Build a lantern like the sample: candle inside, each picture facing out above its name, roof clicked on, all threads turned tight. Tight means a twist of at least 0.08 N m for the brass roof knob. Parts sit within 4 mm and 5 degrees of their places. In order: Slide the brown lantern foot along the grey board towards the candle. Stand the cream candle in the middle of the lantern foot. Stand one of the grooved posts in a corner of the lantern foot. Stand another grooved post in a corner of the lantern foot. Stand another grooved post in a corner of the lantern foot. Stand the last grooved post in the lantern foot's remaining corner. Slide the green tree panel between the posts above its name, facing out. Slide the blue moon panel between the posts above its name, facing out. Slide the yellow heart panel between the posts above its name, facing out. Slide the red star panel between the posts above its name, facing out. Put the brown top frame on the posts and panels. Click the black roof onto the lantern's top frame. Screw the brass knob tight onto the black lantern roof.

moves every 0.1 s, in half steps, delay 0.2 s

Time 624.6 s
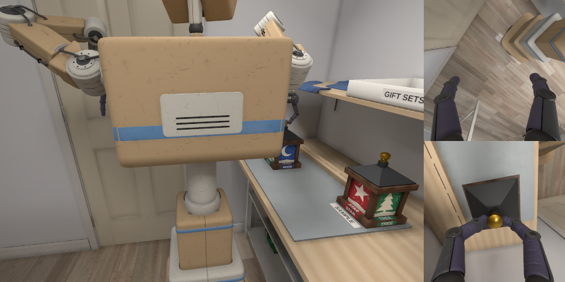C521 R594574509500600500403500522022t500481646i500520646e557472479 L401550458500600500578500438126t500575646i500426647e361475423

R500498498500610500500
R500496498502602500500
R502496496502566500500
R502496496500528500500
R500496498
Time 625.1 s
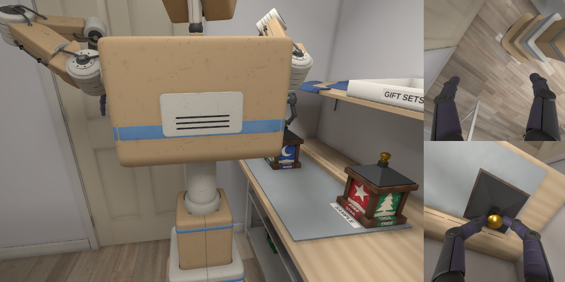C521 R594574509500600500459500591022t500481646i500520646e559470478 L401550458500600500578500438126t500575646i500426647e361474423

hold
hold
Rt500516494i500476490
R500496498500496500500t500506498i500491497
R502496498500488500500t500499500i500501500
R502496498500474500500t500497500i500503500
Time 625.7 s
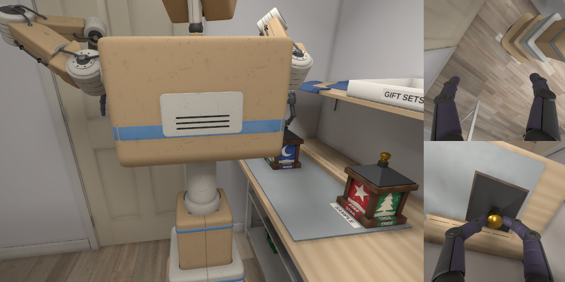C521 R594574509501600500464500593022t500481646i500520646e560469478 L401550458500600500578500438126t500575646i500426647e361474423

R500498498500442500500t500496500i500504500
R500498496500410500500
R500498496500392500500i500501500
R502498498500390500500t500499500
R502498498500390500500i500501500
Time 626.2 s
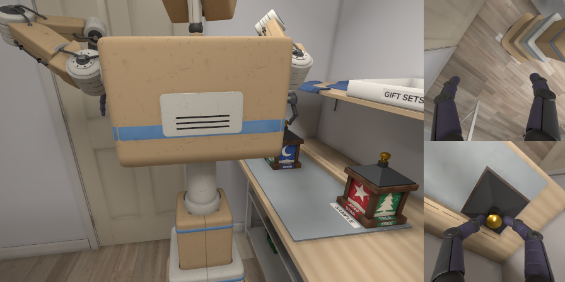C521 R594574509501600500430500572031t500476646i500524646e558471479 L401550458500600500578500438126t500575646i500426647e361474423

R500498498500388500500t500499500
R500498498500388500500
R502498496500388500500
R502498496500392500500
R500498498500390500500
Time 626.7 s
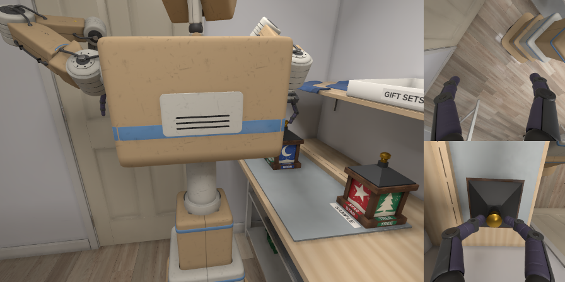C521 R594574509500600501400500491033t500475646i500525646e554477481 L401550458500600500578500438126t500575646i500426647e361474423

R500498498500390500500
R502498498500388500500
R502498498500388500500
R502498498500388500500e498514504
R500496498500390500500e504498500
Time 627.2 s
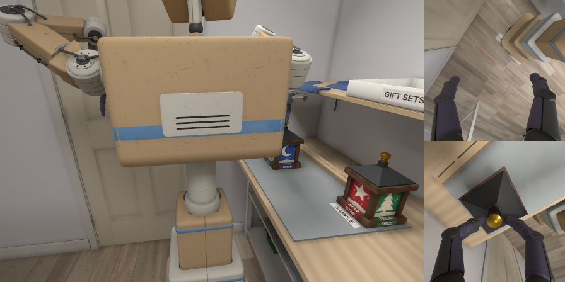C521 R594574509500600500461500408034t500475646i500525646e551482483 L400550458500600500578500438126t500575646i500426647e361474423

R500498496500388500500
R502498498500390500500e502500500
R502498498500388500500
R500498498500388500500e504496500
R500498498500388500500
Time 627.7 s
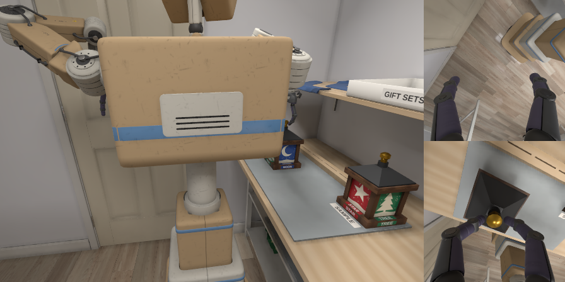C521 R594574509500600500555500417034t500475646i500525646e551484484 L400550458500600500578500438126t500575646i500426647e361475423

R500498498500388500500e502498500
R502498498500388500500
R502496496500390500500e502500500
R502498498500390500500e502498500
R500498498500390500500e502498500
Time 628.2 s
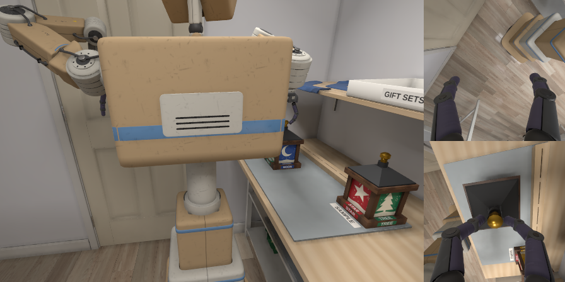C521 R594574509500600499600500501034t500475646i500525646e551484484 L400550458500600500578500438126t500575646i500426647e361474423

R500498498500396500500e502498500
R502498496500432500500
R502496498500472500500
hold
hold
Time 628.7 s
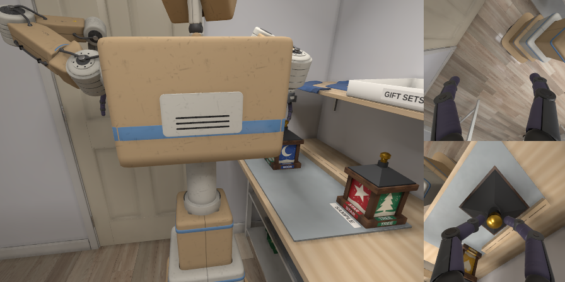C521 R594574509500600500566500575034t500475646i500525646e551483484 L401550458500600500578500438126t500575646i500426647e361474423

Rt500505500i500495500
hold
R500498496500502502500t500505500i500495500
R502498496500508502500t500501500i500495500
R502498498500524500500t500504498i500494498
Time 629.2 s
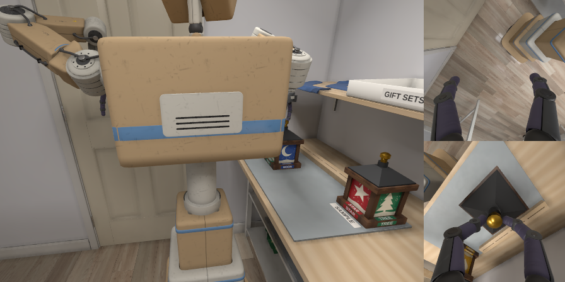C521 R594574509500600500562500578027t500478646i500522647e551483484 L400550458500600500578500438126t500575646i500426647e361474423

R502498498500544500500t500513495i500482493
R500498498500572500500t500521491i500472487
R500498496500594500500t500522491i500470486e507480493
R502498496500606500500i500470486
R502496498502610500500
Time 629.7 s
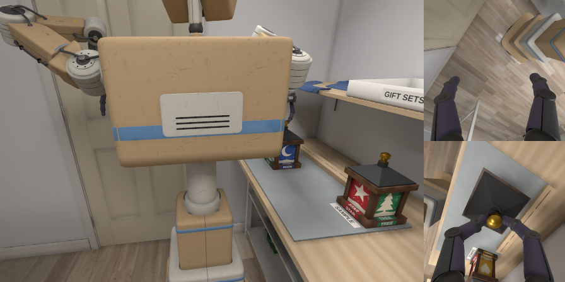C521 R594574509500600499588500548023t500480645i500520646e552482483 L401550458500600500578500438126t500575646i500426647e361474423

R502496498500612500500
R500498498500610500500
R500496498500608500500e515480492
R500496496500612500500
R500496498500610500500
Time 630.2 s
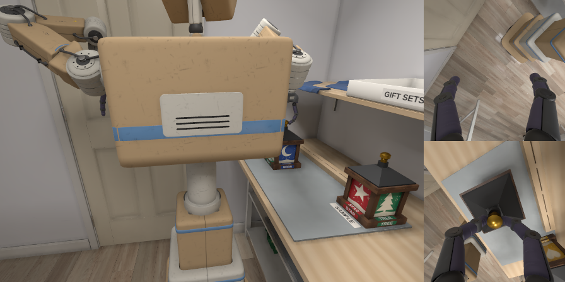C521 R594574509500600500589500455022t500481645i500520646e554477481 L401550458500600500578500438126t500575646i500426647e361474423

R500498498500610500500
R500498498502612500500
R500496496500610500500e508492495
R500496498500610500500e500502502
R502498498500612500500
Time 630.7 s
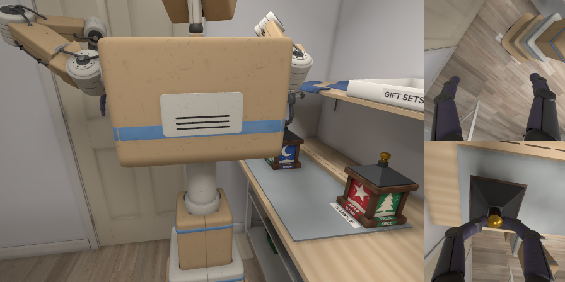C521 R594574509500600500512500401022t500481645i500520646e558472479 L401550458500600500578500438126t500575646i500426647e361474423

R502498498500610500500e498504502
R500496498500612500500
R500496498500612500500e498504502
R500498498502608500500e498504502
R500498498500610500500e498504502
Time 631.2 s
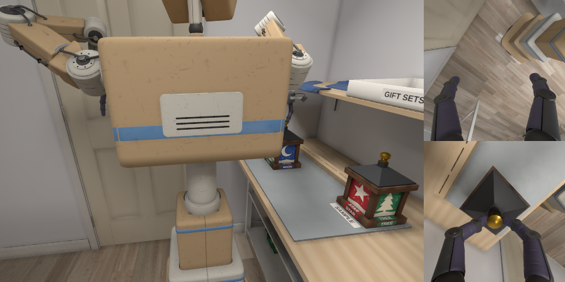C521 R594574509500600500430500428022t500481645i500520646e558472479 L401550458500600500578500438126t500575646i500426647e361475423

R500496498500606500500e502502500
R502498498500582500500e500504502
R502498498500558500500
R500496498500544500500
R500496498502542500500
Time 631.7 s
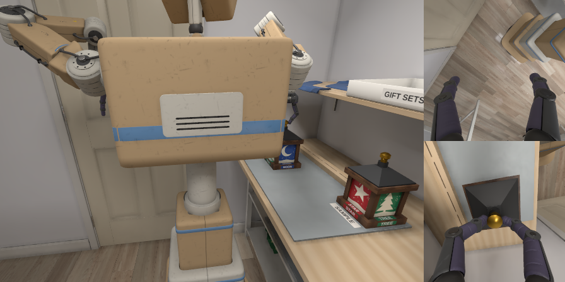C521 R594574509500600500401500515022t500481645i500520646e557472479 L401550458500600500578500438126t500575646i500426647e361475423

R500498496502540500500e496508504
R502498496500540500500
R500496498500540500500
R500496498500538500500
R502498498500524500500
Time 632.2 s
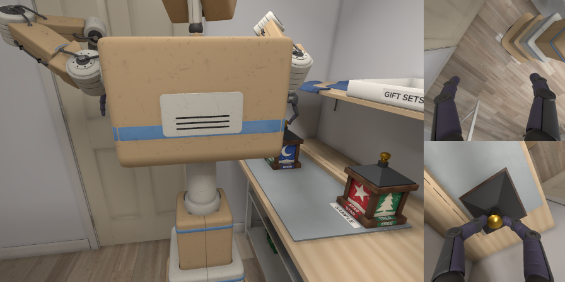C521 R594574509500600500413500550022t500481645i500520646e557472479 L400550458500600500578500438126t500575646i500426647e361474423

hold
hold
hold
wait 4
R500498498500492500500
R500498498500484500500
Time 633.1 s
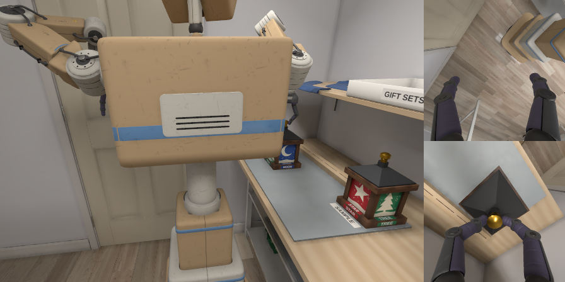C521 R594574509500600500421500561022t500481645i500520646e558471479 L401550458500600500578500438126t500575646i500426647e361474423

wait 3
Rt500511496i500484494
Rt500499500i500499500
Rt500498500i500502500
Rt500496500i500504500
R502498498t500492500i500509500
Rt500491500
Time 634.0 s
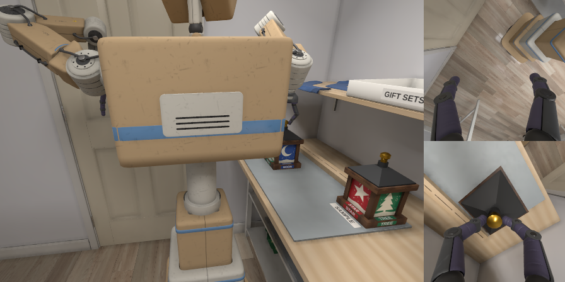C521 R594574509500600500417500555026t500478646i500521646e558472479 L401550458500600500578500438126t500575646i500426647e361474423

Rt500494500
Rt500498500
hold
hold
R500488496t500492500i500508500
R500476496
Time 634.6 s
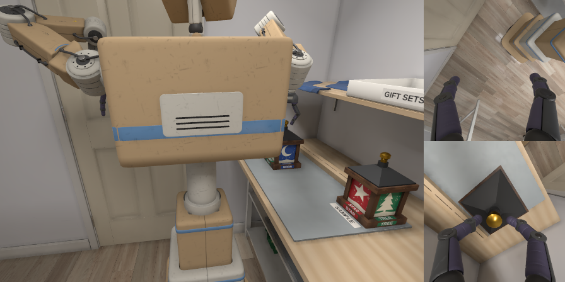C521 R594574509500600500417500555044t500469646i500530646e558472479 L401550458500600500578500438126t500575646i500426647e361474423

R499460492
R496452482498500502500
R485460459494502505500
R475476436491504507500
R463502416489504507500
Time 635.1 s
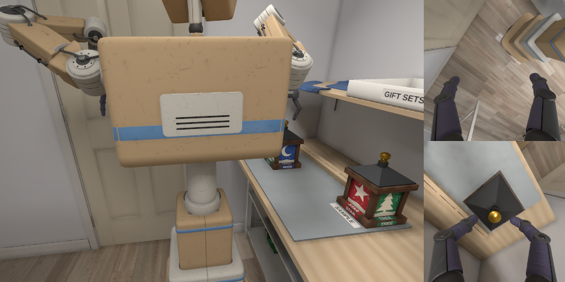C521 R593566507500600500417500556059t500461646i500537646e556467476 L401550458500600500578500438126t500575646i500426647e361474423

R457524404487506507500
R457536404485506508500
R464536413487504506500
R472530433490502503500
R483518458494502501500
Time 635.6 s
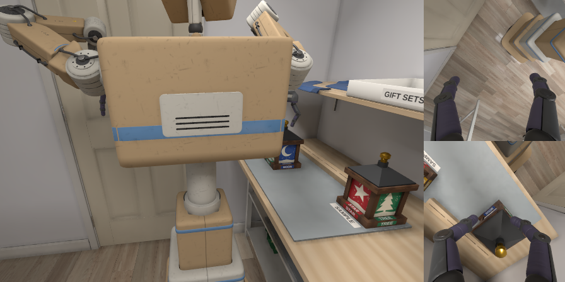C521 R583570485493599489420501559059t500461646i500538646e549464474 L400550458500600500578500438126t500575646i500426647e361474423

R491508477
hold
hold
hold
hold
hold
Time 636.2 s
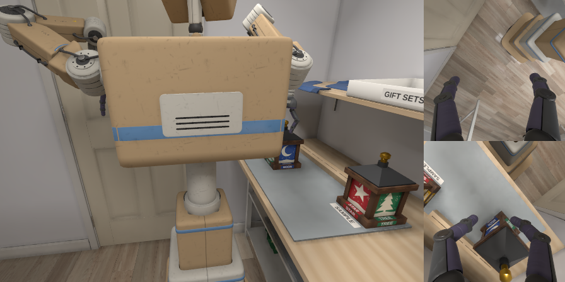C521 R580574477493599486420503560059t500461646i500538646e546467474 L400550458500600500578500438126t500575646i500426647e361474423

R502500500
hold
hold
hold
hold
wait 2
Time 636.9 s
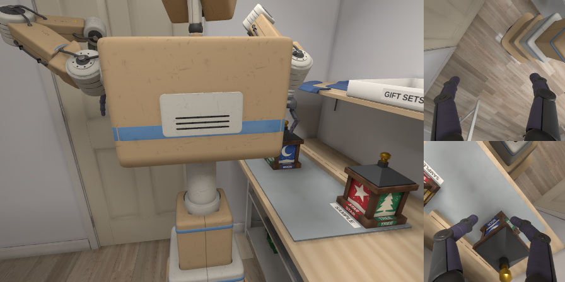C521 R580574478493599486420503560059t500461646i500538646e546467475 L400550458500600500578500438126t500575646i500426647e361474423

hold
hold
hold
hold
hold
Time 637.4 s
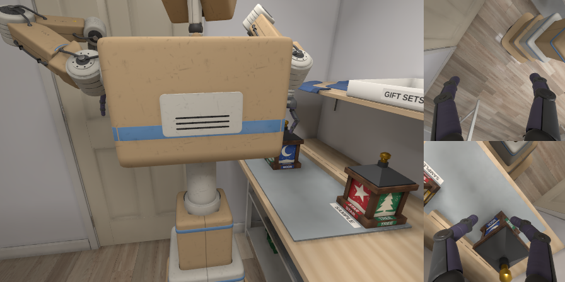C521 R580574478493599486420503560059t500461646i500538646e546467475 L400550458500600500578500438126t500575646i500426647e361474423

done
